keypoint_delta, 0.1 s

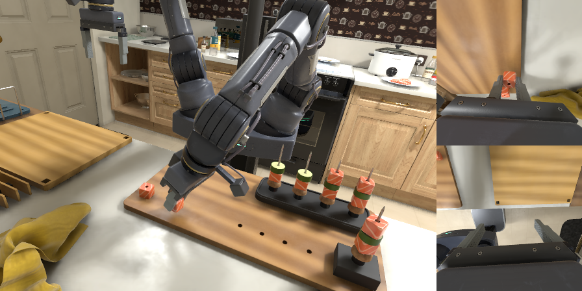R -312 160 800, 0 100 0, -94 0 34, 110. L -56 367 440, -34 91 23, -56 0 -83, 26. Base. Camera 421, 4 46 88, 100 -9 0

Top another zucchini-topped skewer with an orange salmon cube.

R500500500501500500501500500 L528476497508500520514500504 B500500500
